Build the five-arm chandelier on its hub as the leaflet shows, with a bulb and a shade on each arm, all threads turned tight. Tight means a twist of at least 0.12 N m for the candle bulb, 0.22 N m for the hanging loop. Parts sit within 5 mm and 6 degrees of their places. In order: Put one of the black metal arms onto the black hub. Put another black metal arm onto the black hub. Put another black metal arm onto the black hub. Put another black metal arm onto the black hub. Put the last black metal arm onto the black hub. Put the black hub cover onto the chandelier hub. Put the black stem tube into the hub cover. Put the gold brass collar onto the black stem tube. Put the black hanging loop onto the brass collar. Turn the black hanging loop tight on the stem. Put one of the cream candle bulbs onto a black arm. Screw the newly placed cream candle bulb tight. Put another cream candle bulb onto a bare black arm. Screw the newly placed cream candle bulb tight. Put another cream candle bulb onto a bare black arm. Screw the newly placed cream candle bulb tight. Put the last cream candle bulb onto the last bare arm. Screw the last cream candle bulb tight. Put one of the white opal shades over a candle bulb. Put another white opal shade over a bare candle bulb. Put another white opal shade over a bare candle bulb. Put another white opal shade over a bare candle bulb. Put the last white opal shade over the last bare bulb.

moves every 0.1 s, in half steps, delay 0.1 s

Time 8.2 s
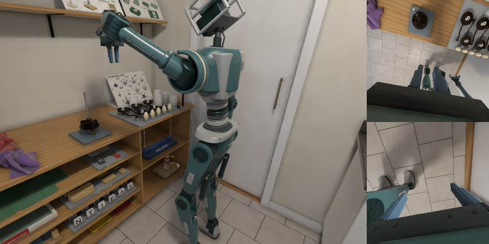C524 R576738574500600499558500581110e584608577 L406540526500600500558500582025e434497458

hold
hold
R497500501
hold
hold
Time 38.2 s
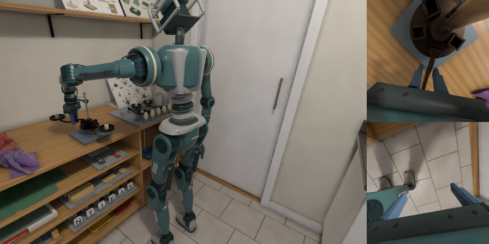C524 R538738587500600500567500574110e547608588 L336635531500600500498500400025e374548476

L497480501
L496460500
L498426499
L501396498
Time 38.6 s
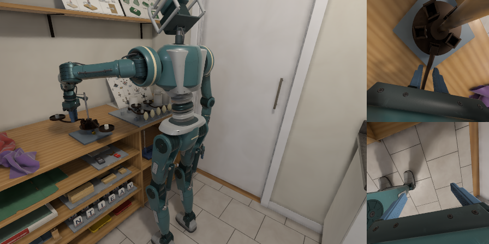C524 R538738587500600500567500574110e547608588 L335627531500600500498500400025e374544474

L500384500
L501396498
L500424500500500500500
L502456501
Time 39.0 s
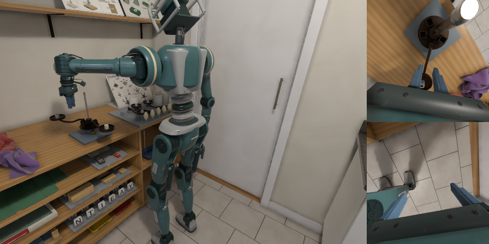C524 R538738587500600500567500574110e547608588 L335605531500600500498500400025e374536469

L500480500
hold
hold
hold
hold
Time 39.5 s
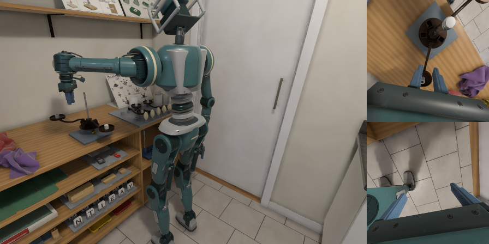C524 R538738587500600500567500574110e547608588 L335603531500600500498500400025e374535469

B500497500
B501492500
B501487500
B502483500
B502479500
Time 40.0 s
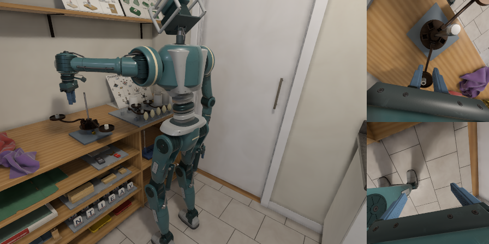C524 R540738590500600500567500574110e550608592 L338603534500600500498500400025e377535472

B502474500
B502470500
B503468500
B503466500
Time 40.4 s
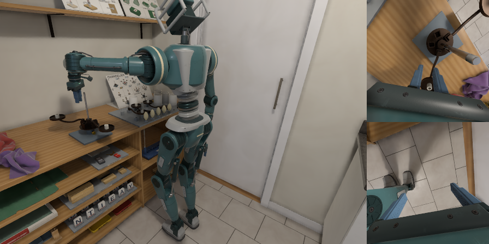C524 R547738599500600500567500574110e557608601 L345603543500600500498500400025e384535482

B503464500
B503463500
B503462500
B503461500
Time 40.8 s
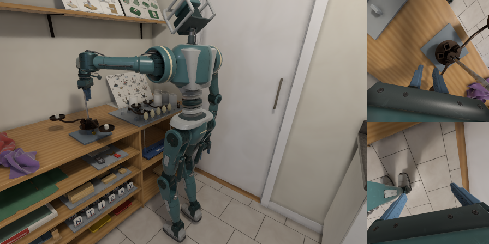C524 R557738611500600500567500574110e567608614 L354603555500600500498500400025e394535495

B503463500
B504464500
B503466500
B503468500
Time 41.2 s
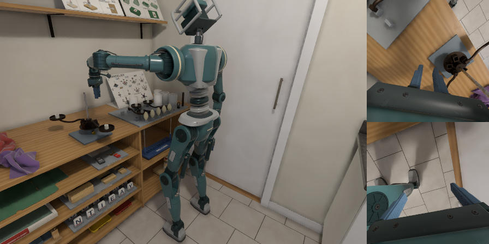C524 R566738624500600500567500574110e576608627 L363603568500600500498500400025e403535507

B502471500
B502474500
B502478500
B502483500
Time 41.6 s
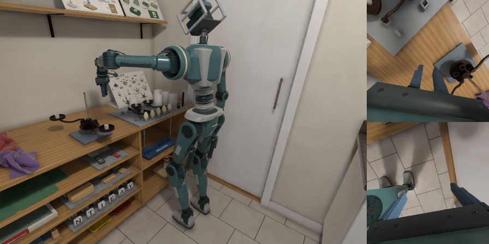C524 R574738633500600500567500574110e583608635 L371603578500600500498500400025e410535516

B501487500
B501492500
hold
hold
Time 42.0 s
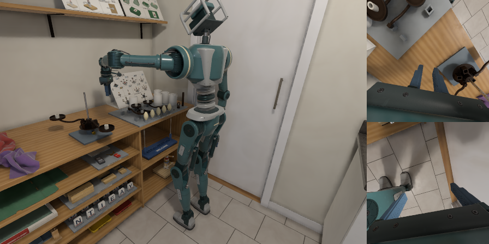C524 R576738637500600500567501574110e585608639 L374603582500600500498500400025e412535519

hold
hold
hold
hold
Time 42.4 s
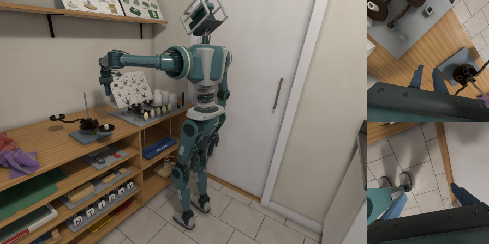C524 R576738637500600500567500574110e585608638 L374603581500600500498500400025e412535519

hold
L509504509500502500500
L521508521500506500500
L542514542500510500500
L559520558500514500500
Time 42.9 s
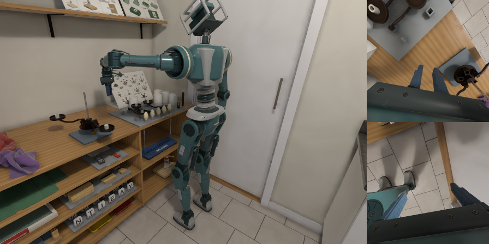C524 R576738637500600500567500574110e585608638 L376604584500600500495500400025e412535521

L573526573500518500500
L581530580500520500500
L584530583500520500500
L584532583500520500500
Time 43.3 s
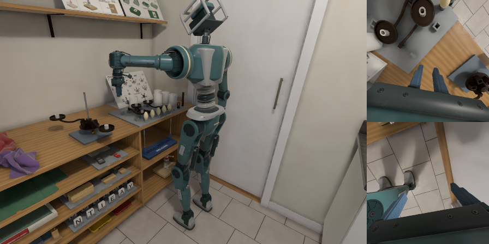C524 R576738637500600500567500574110e585608639 L392610600500600500482500402025e412538532

L584530583500520500500e508510575
L584530583500520500500e512510579
L582530582500520500500e519514585
L585532581500520500500
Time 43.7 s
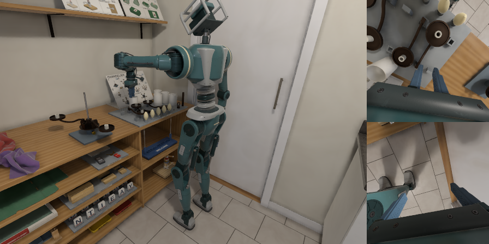C524 R576738637500600500567500574110e585608639 L410616618500600500468500405025e414541549

L585530581501520498500
L584530583501522498500
L582530582502522501500
L581532580502520501500
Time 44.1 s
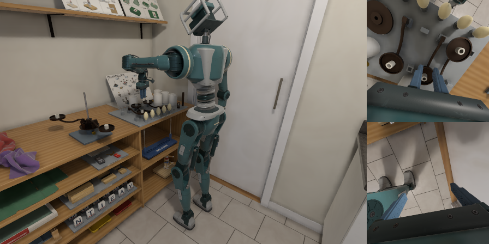C524 R576738637500600500567500574110e585608638 L428623636500600500453500412025e422546568

L575536574500520500500
L563536562500518500500
L541532540502512501500
L519524520502506501500
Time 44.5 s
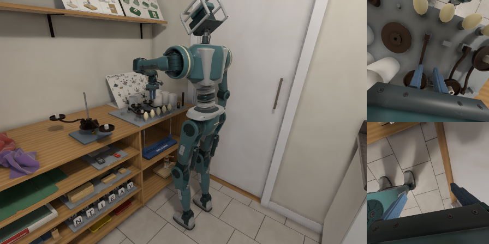C524 R576738637500600500567500574110e585608638 L442630651500600499441499419025e434552581

L505514507500504500500
L503506504
hold
hold
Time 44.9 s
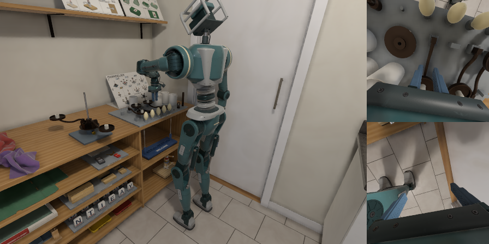C524 R576738637500600500567500574110e585608638 L444633652500600499440499420025e436553583

L500500500
hold
L501502498
L504508495
L509518491
L515532487503500499500
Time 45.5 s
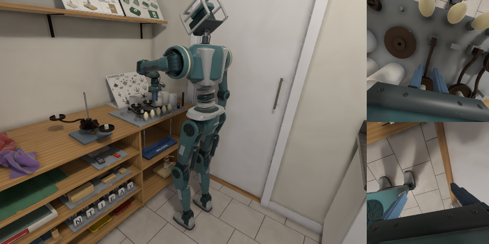C524 R576738637500600500567500574110e585608638 L444634652500600500439500420025e435554582

L518546486503498499500
L512554490
L504554495
L502544501
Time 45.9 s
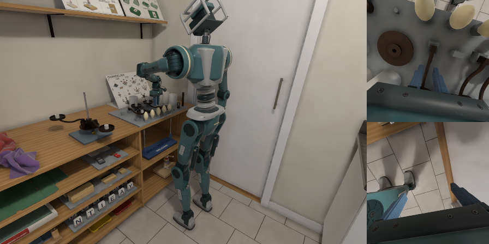C524 R576738637500600500567500574110e585608638 L447644649500600501440501420025e437560582

L500530500
L500514500
hold
hold
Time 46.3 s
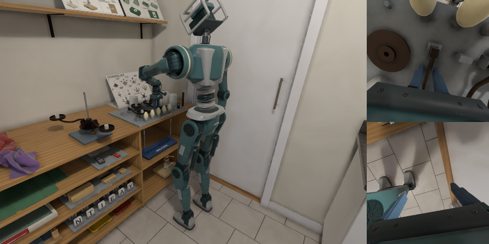C524 R576738637500600500567500574110e585608638 L447650649500600501440501420025e439562582

L500498500500500500475
hold
hold
hold
hold
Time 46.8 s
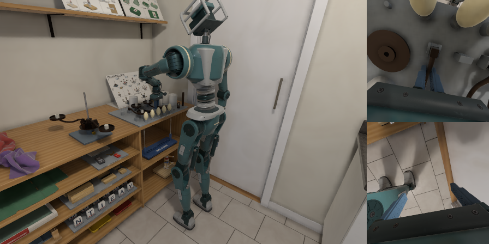C524 R576738637500600500567500574110e585608638 L447649649500600501440501420011e439562582

hold
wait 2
L500486500
L500468500
L499446502
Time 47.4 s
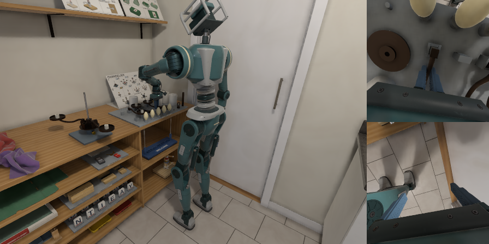C524 R576738637500600500567500574110e585608638 L447646649500600501440501420010e437560582

L499430497
L489428486500492500500
L477436469500486500500
L458440444500478500500
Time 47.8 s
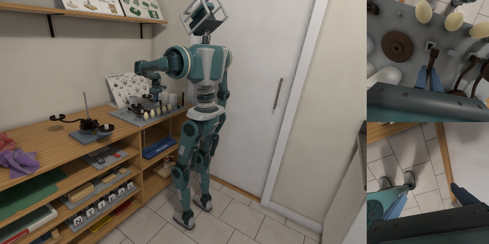C524 R576738637500600500567500574110e585608638 L445632646500600501444501417010e430552577

L444436424498474499500
L436436411498472499500e439448410
L435440409497472501500
L434442408497472501500
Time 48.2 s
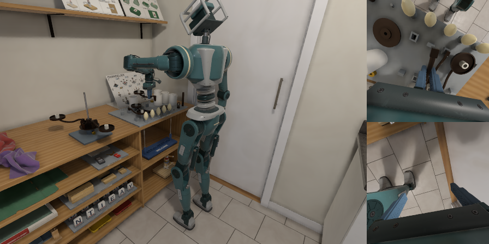C524 R576738637500600500567500574110e585608639 L433619629500600501462501407010e418542559

L434440408500472500500
L435440406500472500500
L434442408498472499500
L434442408498472499500
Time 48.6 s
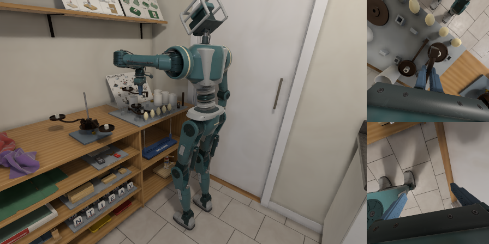C524 R576738637500600500567500574110e585608639 L419606609500600501482501402010e412535536

L434440408500472500500
L434440408499472502500e507474403
L434440408497470501500e512476410
L435442410498472499500e517482419
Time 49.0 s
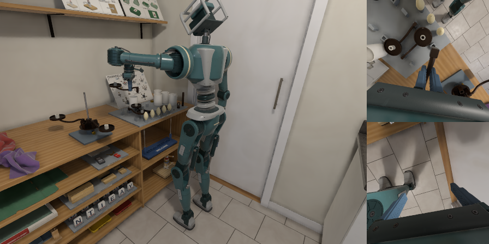C524 R576738637500600500567500574110e585608638 L405594589500600501503501400010e413530515

L433440409500472500500
L432440407499472502500
L435440406499472502500
L434440408497472501500
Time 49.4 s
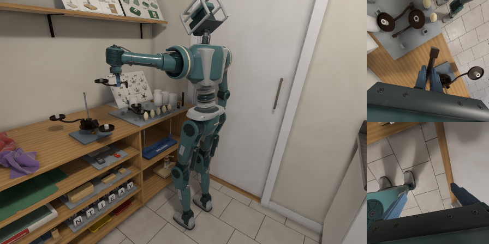C524 R576738637500600500567500574110e585608639 L392581570500600501524501403010e418529500

L433440409498472499500
L432442407500472500500
L433446405499472502500
L431454404499470502500
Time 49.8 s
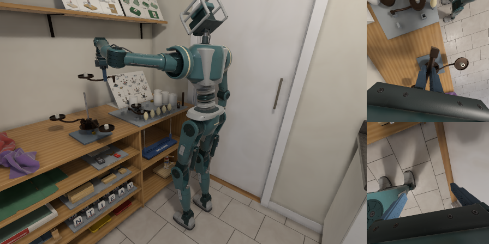C524 R576738637500600500567500574110e585608639 L378569550500600501544501410010e422529491

L429464403499470502500
L426480400497470501500e506492492
L426496400497470501500
L427520402499470502500
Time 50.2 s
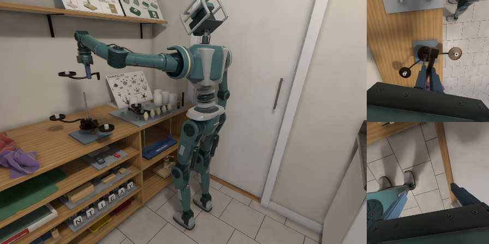C524 R576738637500600500567500574110e585608638 L363565528501600501563500422010e423528489

L435548410499470502500
L445578426496466503500
L457602446496466503500
L475620470498466504500
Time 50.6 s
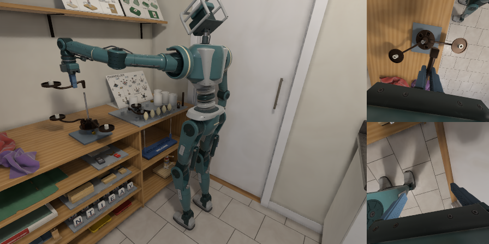C524 R576738637500600500567500574110e585608638 L352580512501600501579500439010e422531490

L486626487499468502500
L495630497499470502500
L496626503499472502500
L499620502497476501500e489526523
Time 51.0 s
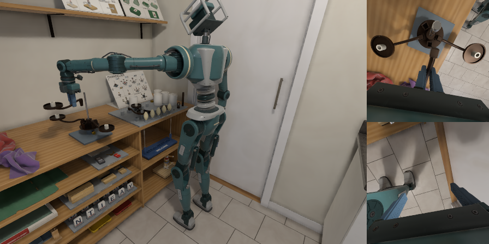C524 R576738637500600500567500574110e585608638 L350606510500600501591500458010e421538492

L500606500499480502500
L499574502499488502500
L500546500
L501520503
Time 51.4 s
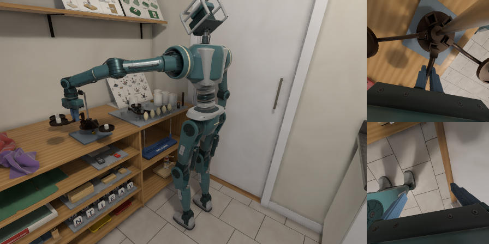C524 R576738637500600500567500574110e585608638 L350623510500600500594500467010e419543497

L500508500
L500500500
hold
hold
hold
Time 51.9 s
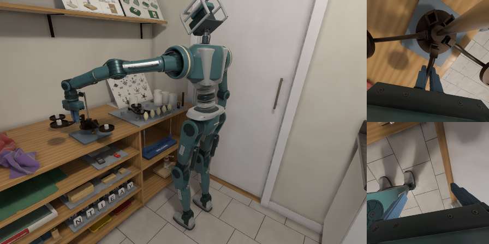C524 R576738637500600500567500574110e585608638 L350624511500600500594500467010e419543497

L501502498
L503504495
L505506494
L504508495
L501510498
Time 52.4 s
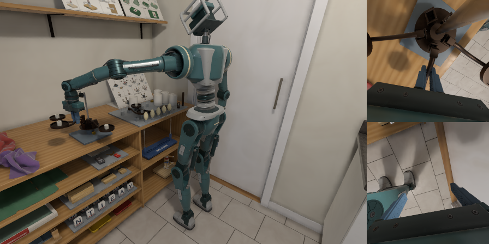C524 R576738637500600500567500574110e585608638 L351625510500600500594500467010e419543497

L500512500
L499512502
L500510500
L500510500
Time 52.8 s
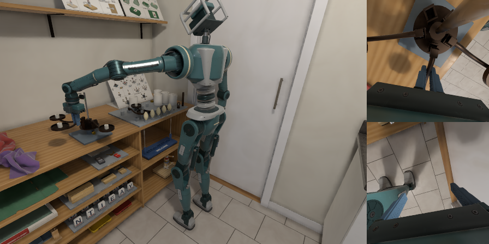C524 R576738637500600500567500574110e585608638 L351628510500600500594500466010e419545498

L500510500
L500510500
L500510500
L500512500
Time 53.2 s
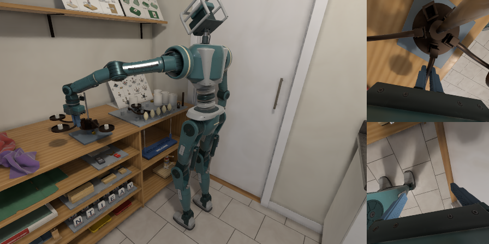C524 R576738637500600500567500574110e585608638 L351630509500600500594500467010e419546499

L500512500
L498510499
L498510499
L501512498
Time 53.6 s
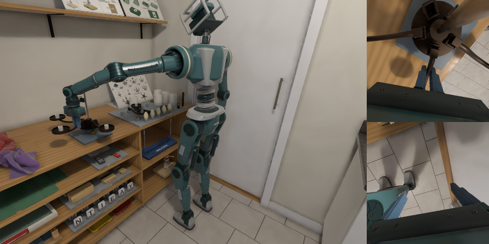C524 R576738637500600500567500574110e585608638 L351633510500600500594500466010e418547500

L501512498
L499510497
L499510497
L499510497
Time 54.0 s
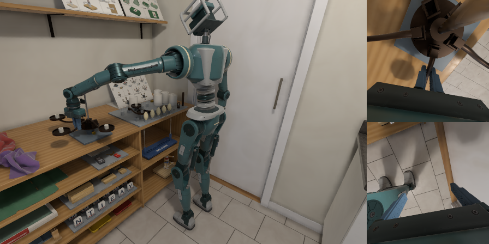C524 R576738637500600500567500574110e585608638 L351635510500600501594500467010e418549501

L500500500500500500500
L499500497497500501500
hold
hold
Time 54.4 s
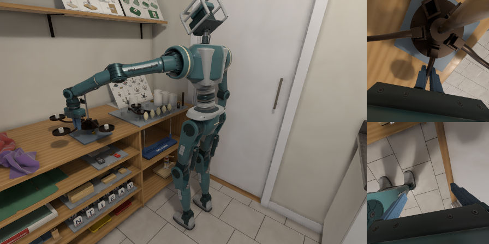C524 R576738637500600500567500574110e585608638 L351635510500600500594501467010e418548501

hold
hold
L499500497498500499515
L499502497
hold
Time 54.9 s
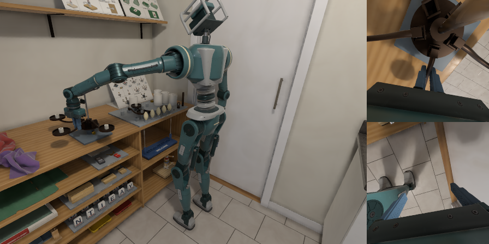C524 R576738637500600500567500574110e585608638 L351635509500600500594500467020e418549501

hold
hold
hold
L501482503502500501500
L501460503
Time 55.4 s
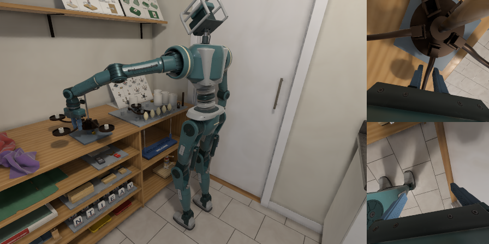C524 R576738637500600500567500574110e585608638 L351635510500600500594500467025e418548500

L500428500502500501500
L500402500
L500380500
L502370501
